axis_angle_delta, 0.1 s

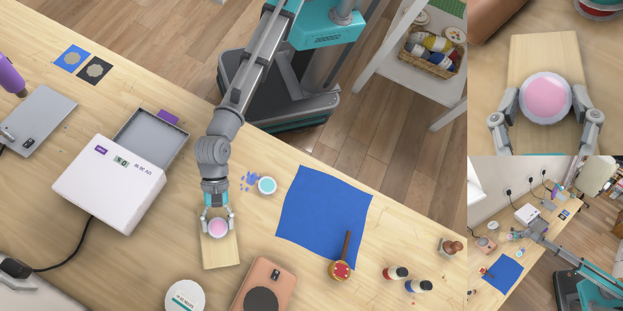R 566 776 25, 12 82 -56, 99 -15 0, 50. Camera 643 918 827, -19 -36 -91, -96 28 9

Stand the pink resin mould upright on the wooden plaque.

position: 0.0 0.0 -0.1; rotation: -0.67 0.74 0.00 0.5; gripper: 7.0
